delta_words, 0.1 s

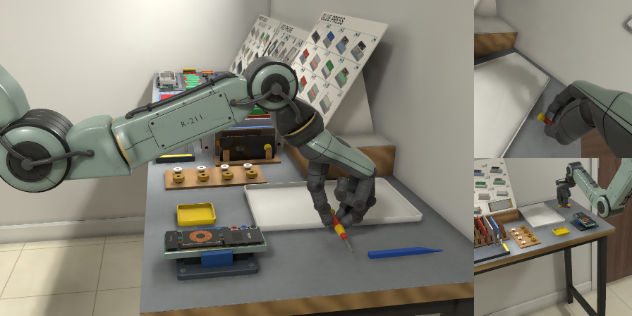R 167 373 723, 0 100 0, 99 0 11, 7, tips 20 41 148, 31 67 150, 8 68 149, -14 51 67. Base. Camera 425, 0 35 94, 100 0 0

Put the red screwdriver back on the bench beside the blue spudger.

R up 10 close 7t501510497i499495498m500495498r500500500 B500500500
